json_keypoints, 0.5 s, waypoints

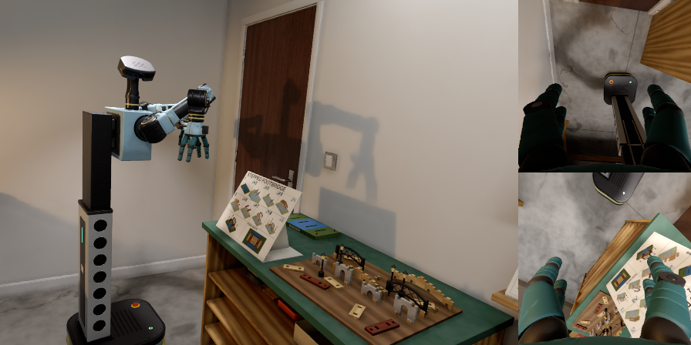R 133 -508 360, 0 0 -100, 87 50 0, 112, tips 19 -66 131, 19 66 131, -19 66 131, -19 -66 131. L 449 211 309, 0 0 -100, 0 -100 0, 112, tips 19 66 131, 19 -66 131, -19 -66 131, -19 66 131. Base. Camera -495 -1732 567, 60 78 -18, 80 -60 9
{"right": {"points": [132.6, -507.0, 479.6, 75.6, -540.5, 359.8, 189.5, -474.5, 359.5], "thumb": [18.6, -66.0, 131.1], "index": [18.6, 65.9, 131.1], "middle": [-18.6, 65.8, 131.2], "ring": [-18.6, -65.8, 131.2]}, "left": {"points": [449.2, 210.7, 429.1, 449.3, 144.7, 309.2, 449.1, 276.4, 309.0], "thumb": [18.6, 66.1, 131.0], "index": [18.6, -66.1, 131.0], "middle": [-18.6, -66.1, 131.0], "ring": [-18.6, 66.1, 131.0]}, "base": [0.0, 0.0, 0.000]}

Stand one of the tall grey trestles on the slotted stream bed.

{"right": {"points": [133.1, -507.5, 479.4, 76.1, -540.9, 359.5, 190.1, -474.9, 359.3], "thumb": [18.6, -65.8, 131.2], "index": [18.6, 65.7, 131.2], "middle": [-18.6, 65.7, 131.2], "ring": [-18.6, -65.7, 131.2]}, "left": {"points": [449.7, 210.1, 428.9, 449.8, 144.3, 308.9, 449.6, 276.0, 308.9]}, "base": [-92.9, -88.1, 0.331]}
